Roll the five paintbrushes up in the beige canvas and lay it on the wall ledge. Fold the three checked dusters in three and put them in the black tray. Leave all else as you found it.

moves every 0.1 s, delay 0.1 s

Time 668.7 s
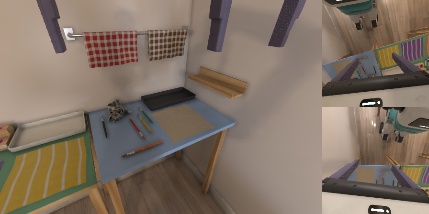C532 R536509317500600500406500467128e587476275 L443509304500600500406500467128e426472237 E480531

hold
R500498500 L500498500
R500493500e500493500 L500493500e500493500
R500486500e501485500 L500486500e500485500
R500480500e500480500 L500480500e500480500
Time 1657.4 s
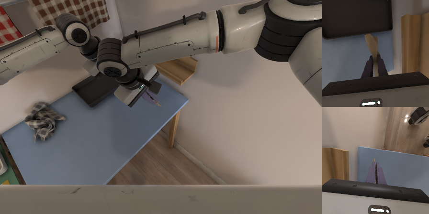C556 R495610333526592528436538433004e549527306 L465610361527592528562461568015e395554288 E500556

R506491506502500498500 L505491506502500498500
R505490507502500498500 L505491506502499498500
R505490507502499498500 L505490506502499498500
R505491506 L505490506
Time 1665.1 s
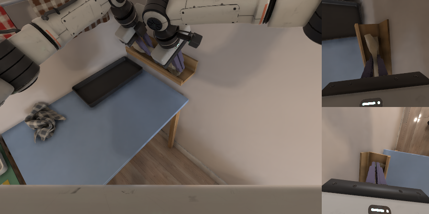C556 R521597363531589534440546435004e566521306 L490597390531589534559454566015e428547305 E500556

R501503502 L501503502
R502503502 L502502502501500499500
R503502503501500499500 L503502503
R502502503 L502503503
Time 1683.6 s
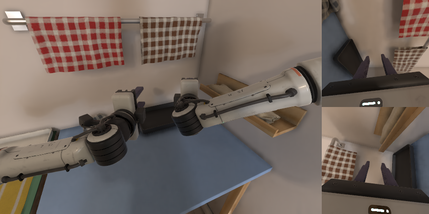C532 R531556383519510598504599489045e579511294 L485558366510510599496401511045e404563287 E500532

R506491515513500505500e504521506 L505491511513500505500
R503490512514500505500 L503491510513500505500
R501490510514500505500e498520506 L502491510513500505500
R501491510513500505500e500524506 L502491510513500506500
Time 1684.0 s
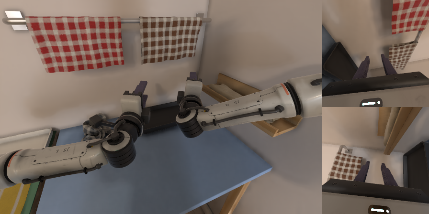C532 R534552390519492598496600509045e580520296 L487554371510491599503400491045e407565288 E500532

R503491510513500506500 L502490510514500506500
R502491510514500506500 L502490510514500505500
R501490510514499505500 L502491510513500505500e504499503
R502491510514499505500 L502491510513500506500
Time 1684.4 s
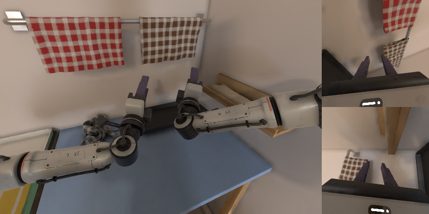C532 R534548395521474594488595529045e578529299 L488550376511472595512405471045e409566288 E500532

R503490510514500505500 L502490510514500506500
R502490510513500505500 L501490511513501505500
R501491510513500505500 L501491510513501505500
R501492509512500505500 L502491508512500505500
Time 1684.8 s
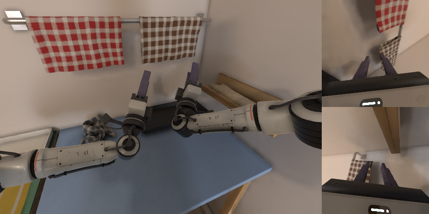C532 R536543399523456587480585548045e572537300 L489545381515454588520414452045e411566290 E500532

R501494507510500504500 L502493508510500504500
R501495505507500503500 L501494505507500503500
R501497503504500502500 L500497503504500502500
hold
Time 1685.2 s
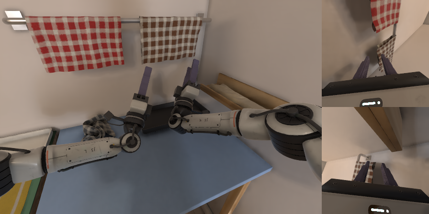C532 R536540403527445579475575561045e565544301 L489542384518442579525424439045e415565291 E500532

hold
L501500500500500500500
hold
L500500500
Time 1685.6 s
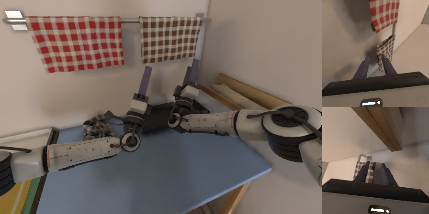C532 R536540403527444578475574562045e564544301 L489542384519441579525426438045e415565291 E500532

R500498501 L499499501
R499497502 L499498502
R499495502 L498495504
R499493503e497493500 L497493505
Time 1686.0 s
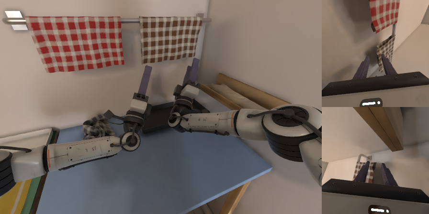C532 R536539403527444578475574562045e564544301 L489541385519441579525426438045e415565292 E500532

R499491503 L497492506
R498490503 L497491506
R499490503 L498491505
R500491502 L498492503e500493502
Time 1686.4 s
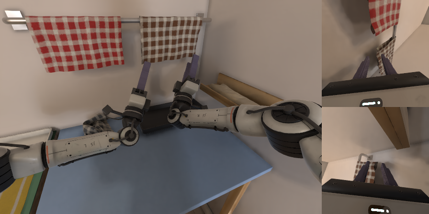C532 R535535405527444578475574562045e563541301 L488538387519441579525426438045e415563292 E500532

R500493501 L499493502
R500493500 L500493501
R500493500 L500493501
R500492500 L499492501
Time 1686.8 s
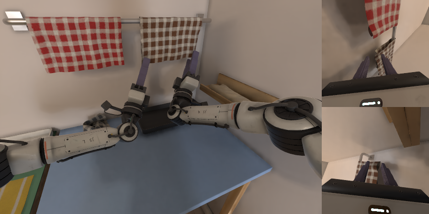C532 R535532405527444578475574562045e563540301 L488535388519441579525426438045e414561293 E500532

R500493500 L499493500
R500494501 L500495500
R500495502 L500496501
R499496502 L500496501
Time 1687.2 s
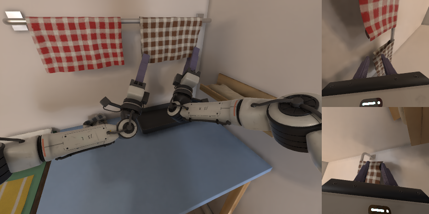C532 R535529405527444578475574562045e564538301 L487532388518441579525426438045e414560293 E500532

R499497501
R499498501 L500499501
L500499501
R500500501
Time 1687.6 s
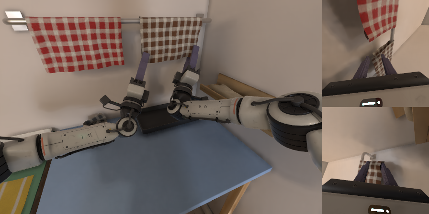C532 R535528406527444578475574562045e564537301 L487531389519441579525426438045e414560293 E500532

hold
hold
R499500500
hold
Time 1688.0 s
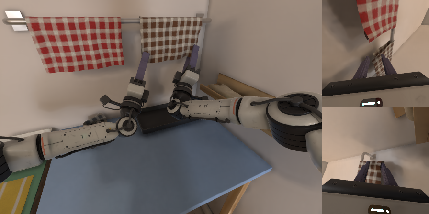C532 R535528406527444578475574562045e563538301 L487531389519441579525426438045e414560293 E500532

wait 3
R500500500500500500495 L500500500500500500494
hold
R500500501
hold
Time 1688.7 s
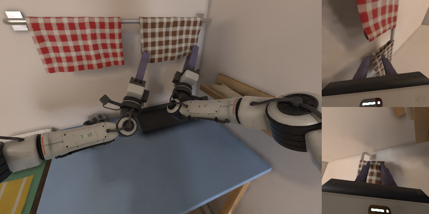C532 R535528406527444578475574562040e563538301 L487531389519441579525426438045e414560293 E500532

hold
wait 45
R500500500500500500494 L500500500500500500495
R500501500
hold
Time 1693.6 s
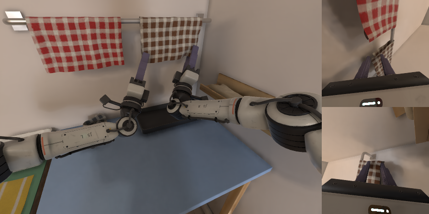C532 R535528406527444578475574562040e563538301 L487531389519441579525426438039e414560293 E500532

hold
R500500500500500500494 L500500500500500500494
hold
R499501501
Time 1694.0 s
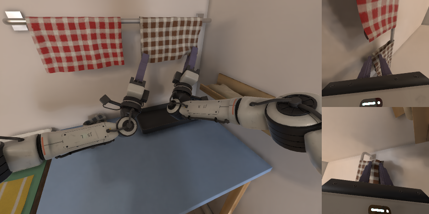C532 R535528406527444578475574562028e563538301 L487531389519441579525426438028e414560293 E500532

hold
hold
hold
R501500500500500500495 L500499500500500500495
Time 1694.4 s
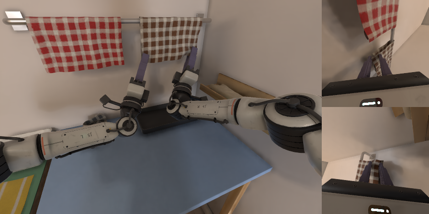C532 R535528407527444578475574562028e562538301 L487531389519441579525426438028e414560293 E500532

hold
R500500501
hold
hold
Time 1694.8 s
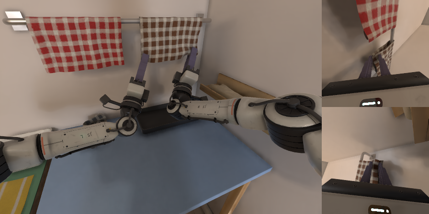C532 R535528407527444578475574562023e562538301 L487530389519441579525426438023e414560293 E500532

hold
hold
hold
hold
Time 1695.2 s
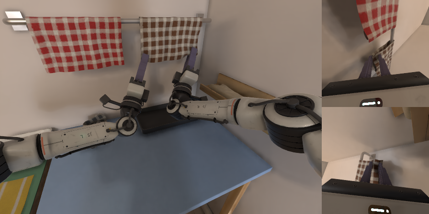C532 R535528407527444578475574562023e562538301 L487530389519441579525426438023e414560293 E500532

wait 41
R500500500500500500494 L500500501500500500494
hold
L500500500
hold
hold
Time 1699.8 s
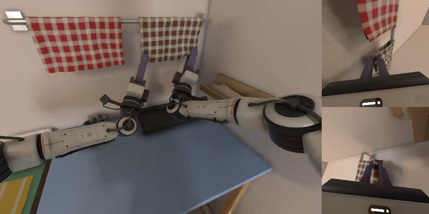C532 R535528407527444578475574562023e562538301 L487530389519441579525426438017e414560293 E500532

hold
R500501500500500500495 L500500500500500500495
R499501501
hold
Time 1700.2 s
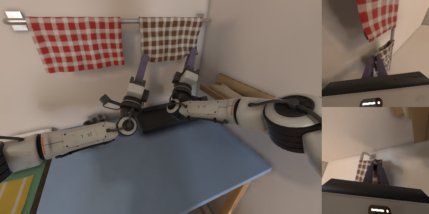C532 R535528407527444578475574562013e562539301 L487530389519441579525426438012e414560293 E500532

hold
hold
hold
hold
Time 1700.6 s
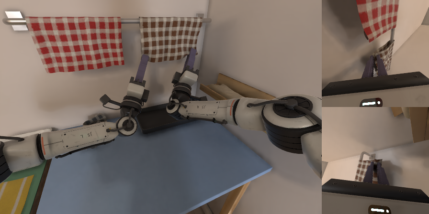C532 R534528407527444578475574562013e562539301 L487530389519441579525426438012e414560293 E500532

hold
hold
hold
hold
hold
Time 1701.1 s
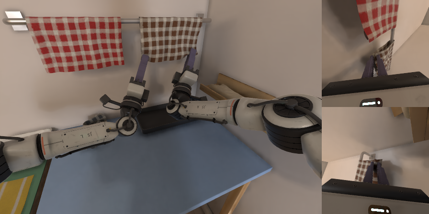C532 R534528407527444578475574562013e562539301 L487530389519441579525426438012e414560293 E500532

hold
hold
hold
hold
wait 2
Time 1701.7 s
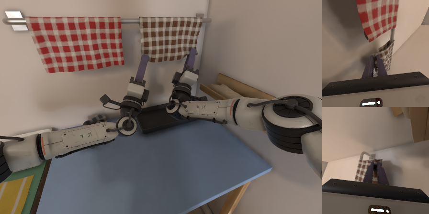C532 R534528407527444578475574562013e562539301 L487530389519441579525426438012e414560293 E500532

hold
hold
hold
hold
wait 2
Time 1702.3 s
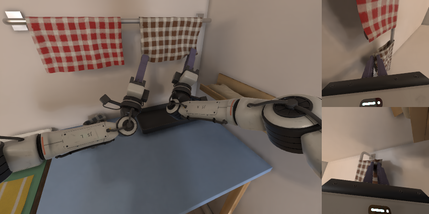C532 R534528407527444578475574562013e562539301 L487530389519441579525426438012e414560293 E500532

hold
hold
hold
hold
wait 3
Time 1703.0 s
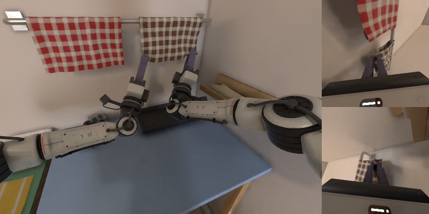C532 R534528407527444578475574562013e562539301 L487530389519441579525426438012e414560293 E500532

hold
hold
hold
hold
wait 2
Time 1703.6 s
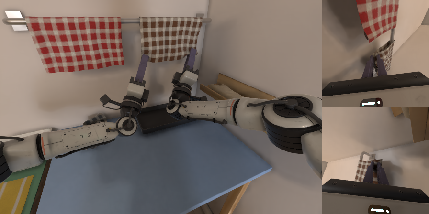C532 R534528407527444578475574562013e562539301 L487530389519441579525426438012e414560293 E500532

hold
hold
hold
hold
hold
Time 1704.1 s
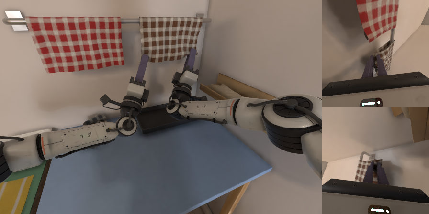C532 R534528407527444578475574562013e562539301 L487530389519441579525426438012e414560293 E500532

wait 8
R500500500500500500493 L500500500500500500494
R500500500500500500493 L500500500500500500494
R500500500500500500493 L500500500500500500494
hold
hold
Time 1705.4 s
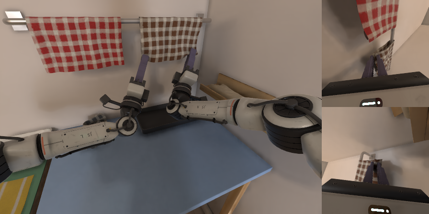C532 R534528407527444578475574562011e562539301 L487530389519441579525426438005e414560293 E500532

R500500500500500500494 L500500500500500500495
R500500500500500500494
R500500500500500500494
hold
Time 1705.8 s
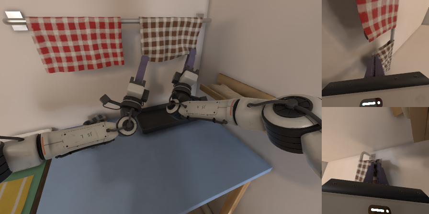C532 R534528407527444578475574562011e562539301 L487530389519441579525426438003e414560293 E500532

hold
hold
hold
hold
hold
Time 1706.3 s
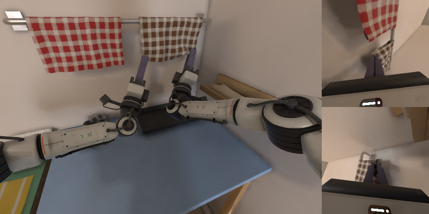C532 R534528407527444578475574562011e562539301 L487530389519441579525426438002e414560293 E500532

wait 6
R501500499 L500500499
R501500497 L501499498
R502499495499500499500 L502498495499500499500
R503498493498500499500 L503498492498500499500
R504497491498500499500 L503498490
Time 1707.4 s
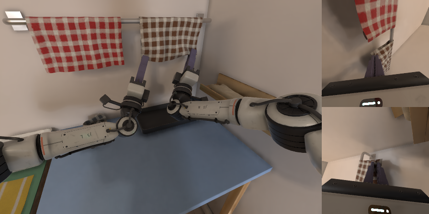C532 R535528406526444579475575561011e564538301 L488530388518441579525425439002e414560293 E500532

R505497490498500499500 L504497489498500500500
R505498490 L505497489498500499500
R504497489499500499500 L505497489498500499500
R504498490498500499500e510489498 L504497491498500499500e498497500
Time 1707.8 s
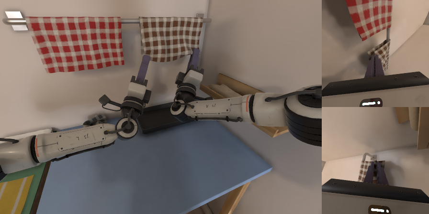C532 R537527402526447581476577559011e570534300 L489529383518444581524423441002e412560292 E500532

R504498492 L503497492e499496501
R502499495499500500500 L502498494
R502500497 L501499497499500499500
hold
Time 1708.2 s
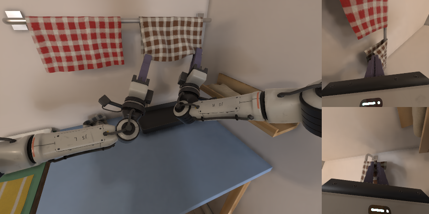C532 R538526398525448582476579557011e574530300 L491528380517445582524422443002e412559292 E500532

L501500499500500500500
hold
R499500500
hold
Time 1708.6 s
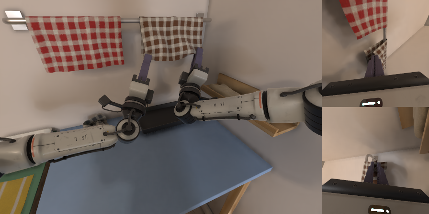C532 R539526398525448582476579557011e575529299 L491527379517445582523421443002e412559292 E500532

hold
hold
R501498499499500499500 L500498499499500500500
R501496497498500499500 L501495497498500499500
R502491494496500499500 L502491493496500498500
